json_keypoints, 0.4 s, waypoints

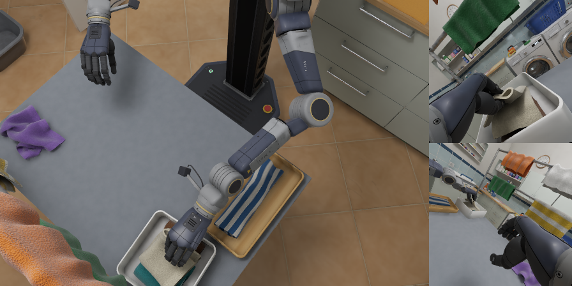R 495 -94 192, 35 38 -86, 73 46 50, 50, tips 15 14 124, 21 80 125, 4 79 126, -13 80 122, -28 82 109. L 751 344 101, 54 0 -84, -84 0 -54, 0, tips 12 -44 123, 22 -56 127, 4 -63 126, -13 -68 121, -28 -75 109. Base. Camera 766 494 1099, -30 -23 -93, -61 79 0
{"right": {"points": [453.2, -138.8, 294.9, 469.5, -109.6, 174.4, 521.1, -77.5, 209.6], "thumb": [15.2, 14.4, 124.4], "index": [20.8, 79.6, 125.4], "middle": [4.0, 79.5, 125.6], "ring": [-12.7, 79.9, 121.9], "little": [-27.7, 81.7, 108.9]}, "left": {"points": [685.8, 343.3, 201.4, 742.6, 343.9, 95.3, 759.4, 343.8, 106.1], "thumb": [12.3, -44.5, 123.0], "index": [22.2, -55.6, 127.1], "middle": [4.1, -62.8, 126.3], "ring": [-12.8, -67.9, 121.4], "little": [-27.5, -74.8, 108.8]}, "base": [0.0, 0.0, 0.000]}

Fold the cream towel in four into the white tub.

{"right": {"points": [452.8, -139.3, 295.5, 469.1, -110.0, 175.0, 520.8, -77.9, 210.3], "thumb": [14.7, 14.7, 124.8], "index": [20.7, 79.5, 125.5], "middle": [4.3, 79.2, 125.9], "ring": [-12.6, 79.9, 121.8], "little": [-28.0, 81.6, 109.3]}, "left": {"points": [669.0, 343.7, 195.6, 731.0, 344.0, 92.4, 747.2, 344.0, 104.1], "thumb": [19.9, -75.6, 104.9], "index": [18.9, -30.3, 115.9], "middle": [4.2, -61.0, 125.6], "ring": [-12.8, -68.0, 121.4]}, "base": [0.5, -0.4, 0.000]}
